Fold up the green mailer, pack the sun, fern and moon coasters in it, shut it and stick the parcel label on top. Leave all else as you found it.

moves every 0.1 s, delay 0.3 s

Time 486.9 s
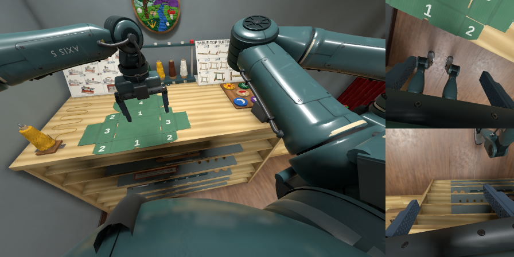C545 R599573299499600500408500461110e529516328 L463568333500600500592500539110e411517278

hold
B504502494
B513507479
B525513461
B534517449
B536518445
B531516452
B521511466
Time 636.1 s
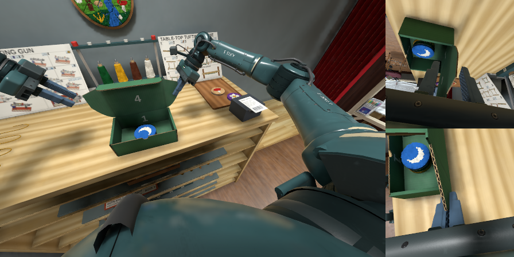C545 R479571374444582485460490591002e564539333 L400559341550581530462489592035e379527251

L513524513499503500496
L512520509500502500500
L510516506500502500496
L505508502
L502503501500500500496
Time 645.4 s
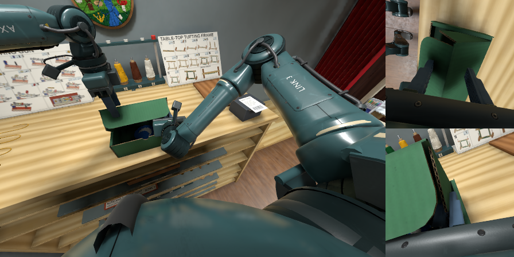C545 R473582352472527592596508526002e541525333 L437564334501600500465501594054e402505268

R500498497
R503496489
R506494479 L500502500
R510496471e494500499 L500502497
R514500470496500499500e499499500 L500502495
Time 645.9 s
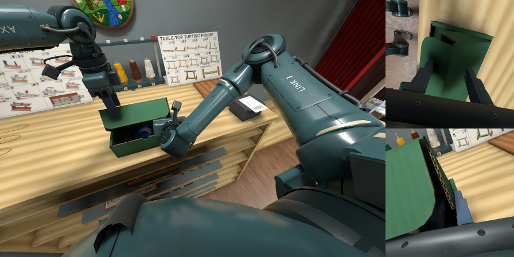C545 R474582352474529592596507525018e541524333 L437564334501600500465501594054e402505268

R518501476488500496500e514493500 L499504497
R525500488481501493500 L499508501501499501508
R535499503478501491500 L499515503504499502500
R538497512480500493522 L499520503506500502511
R529495512 L499521502507500502500
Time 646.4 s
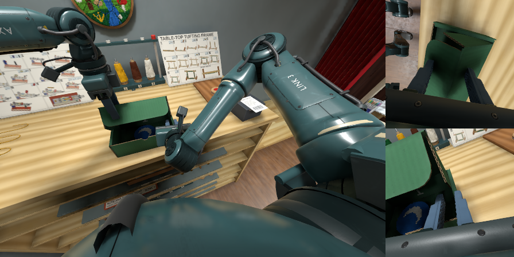C545 R481580338475540588597506525018e547521332 L437565333500600500465500594054e401505267

R518493509496500500500e531493491 L499521501507500503504
R513493509498502501500 L499521501506500503500
R513492510497505504500 L499519500506500502500
R513493510496508507500 L500517499506500502500
R512492511495510509500 L500515498505500502500
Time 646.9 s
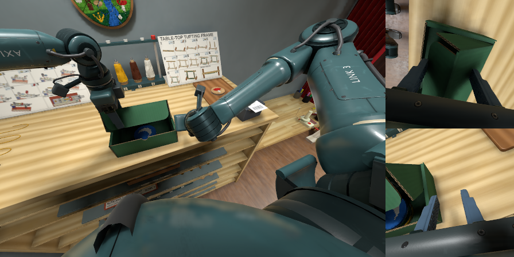C545 R495578343479560577597505523040e572516328 L436575334496599511465488593072e398507266

R511492512494511510500 L500513498
R510492513494511510500 L500512498499499499500e501502502
R509493514494511510500 L501509498494499498500
R507493515494511510500 L501507496491500497500
R507493516494511509500 L501505496489500495500
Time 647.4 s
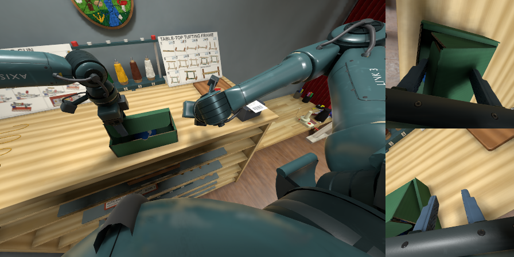C545 R502574348482564574598520506040e582518324 L436581334493598520466478591072e396507265

R506493516494511509500e508499495 L502504496488500495500
R505493515494511510500e507498495 L502505496489500496500
R505493515495511510500 L502506495491500497500
R505492516495511510500 L502510495
R505493516494511509500 L502513494496500498511
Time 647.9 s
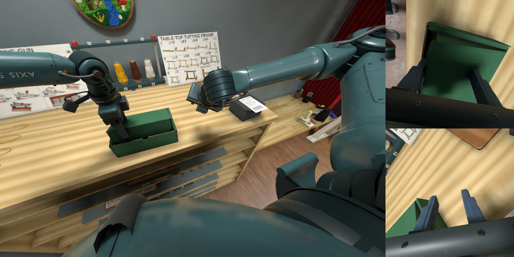C545 R506570356485570570592537484040e588518321 L437582332498600506465493593073e398510268

R505493516494511509500 L502515493
R505494516494510510500 L502514494496500498523
R505493516494510510500 L501508497
R505493514495510509500 L501508498
R504494512496509507500 L500509499
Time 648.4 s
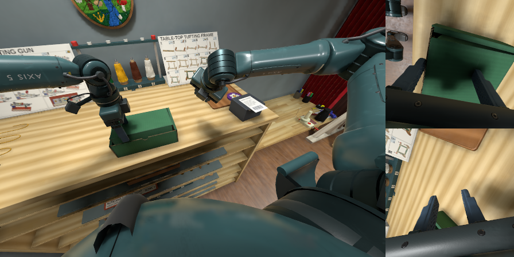C545 R508566364485574566579549462040e591519320 L438586330500600502465498594089e398512268

R503496508497506505500 L500508499
R501499504
L500505499
R499501501500500500500
hold
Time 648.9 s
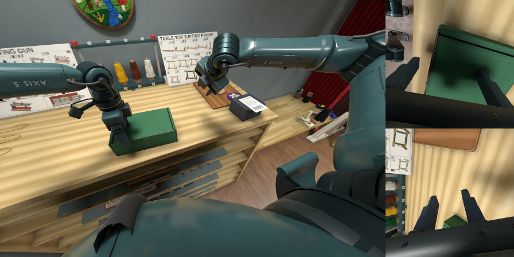C545 R511563370485577562565555448040e592520319 L438588329500600502465498594099e397513268

R508501498500501502500 L500500499
R528502492500502506500 L500489499
R546502486501503509500 L499480500498503500460
R553502483502504510500 L497479501499510502460
R552503484501504510500 L493486502500517503460
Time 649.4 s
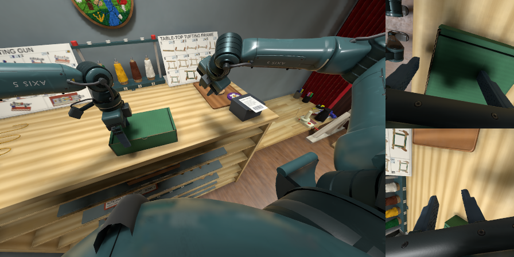C545 R515564369483577562562557446040e598522315 L438587329500600501465499594099e398513268

R551505485500504510500 L491490504500520504460
R552507486501504510500 L492490504500520504460e502494499
R553509488501504510500e526535434 L493489503500520504460e502494499
R553512490501504511500 L492490503500520503460e500495498
R552514491501504511500 L492490504500520503460
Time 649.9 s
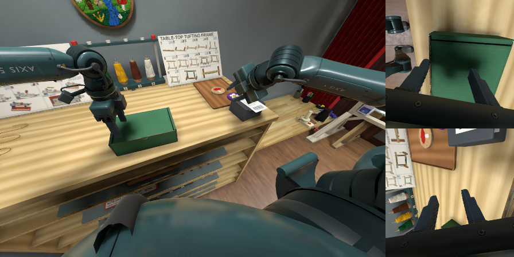C545 R543566360473571565546569444040e621538287 L435579330495600501493498600058e398510267

R553516492501504509500 L492490504500520504460
R553517494500503506500e498521453 L492490503500520504500
R548517495 L492491503500519503500
R539515496500500501500 L494493503500515503500
R527510497 L496495502500510502500
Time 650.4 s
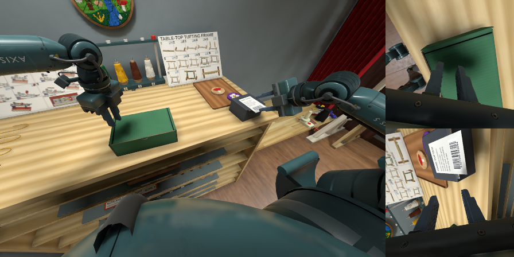C545 R570573356465564568530576443040e625554255 L431574332490599504529499596013e398508266

R513505499 L498497501500505501500
L499499500
hold
hold
R494509510
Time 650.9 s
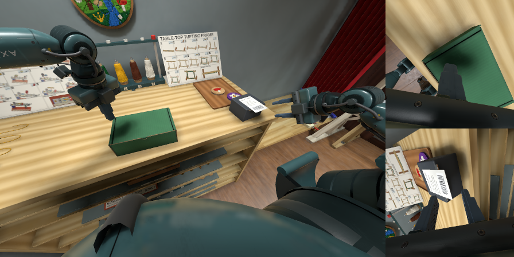C545 R582577355464564568529577443040e624556248 L429571333488599506545500589000e397508265

R489518520
R486522525500499500500e503495526
R488521523500499500482e501497526
R491516517
R494511512
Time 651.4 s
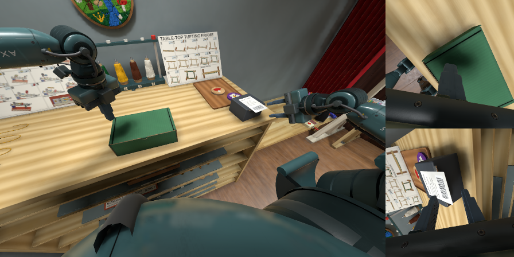C545 R578584362464564568530577443040e625554255 L429571333488599506545500590000e397508265

R496507507
R498504504
R499504503500500499478
hold
hold
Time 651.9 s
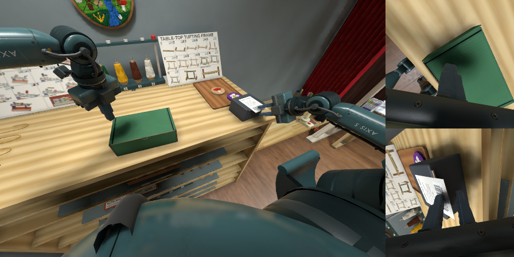C545 R575588368464564568530577444023e626553262 L429571333488599506544500590000e397508266

R501509499497500500500
R501511499
R500505499
R501498499
R501492497
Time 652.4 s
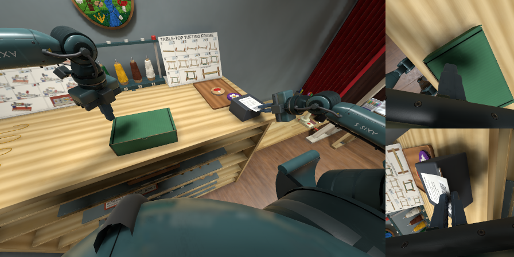C545 R575586369463561570529579447007e626553262 L429571333488599506544500590000e397508266

R502487495
R503478492
R502477495e500502499
hold
hold
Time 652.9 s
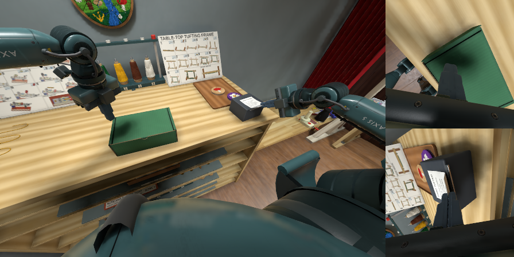C545 R575578367464564568530577444000e626552262 L429571333488599506544500590000e397508265

R500500500
hold
R491491497500499500500 L500500501500503500500
R475476492 L500500502501507500500
R458472489500494501500 L500500503501510501500
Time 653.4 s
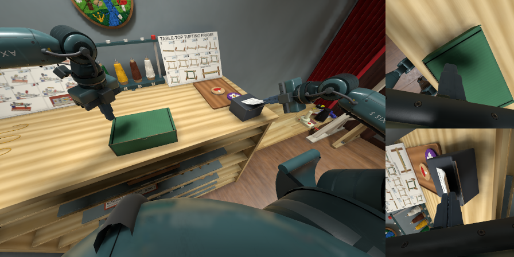C545 R575575366464564568530577443000e626552262 L429571333488599506544500590000e397508265

R446481490501485503500e499493520 L499501503501511501500
R441491492502479505500e498492523 L500501504501511501500
R440495492502477505500e497489526 L500500504500511500500
R439496492502477505500e495486530 L500500504500511500500
R439496493502476505500 L500500504501511501500
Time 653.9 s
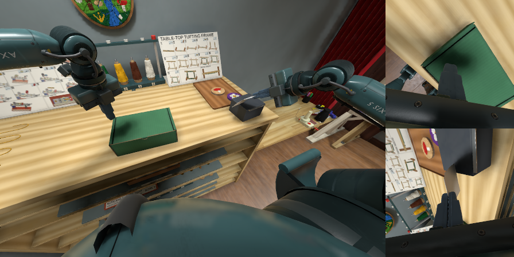C545 R554566362450562561537579451000e625549270 L429571334488599510559499581000e396508265

R440497493502476505500 L500500504501511501500
R440497493502477505500 L500500504501511501500
R439496492502477505500 L500500504501511500500
R439497492502477505500 L500500503501512500500
R440498492502477505500 L500500503501511501500
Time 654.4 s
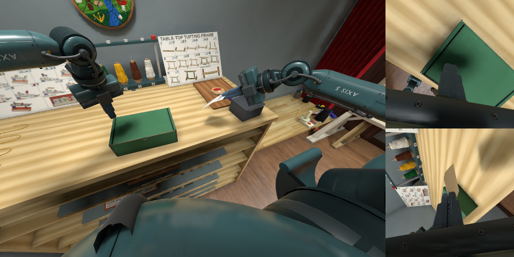C545 R522564357424555535547583472000e620538289 L429572336489598513574499567000e396509265

R440499492502477505500 L500500504501511501500
R440500491502477505500 L500500504501511501500
R440504490502477505500 L500500504500511501500
R440507488502477505500e448507539 L500501503500511500500
R441510486502477505500 L500501504501511500500
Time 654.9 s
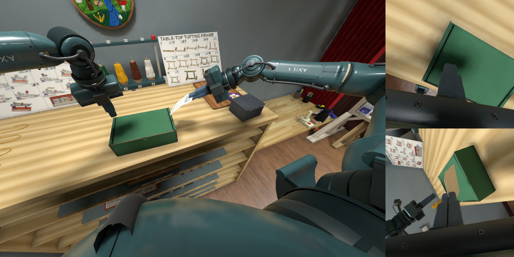C545 R490563353412548501548588495000e602529313 L429571338491598517586499550000e395511265

R447509487502482504500 L500500503501510501500
R458509489501490502500 L500499502501508501500
R474505494501497501500 L501499502500506500500
R489503497 L500500501
hold
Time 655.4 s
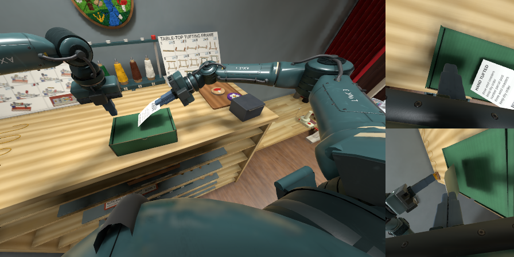C545 R462568346414542472540591513000e576534329 L429572340493598520594500533000e394512265

R501500500500500500500
hold
hold
R500511500 L507506502
R500521500 L514512505
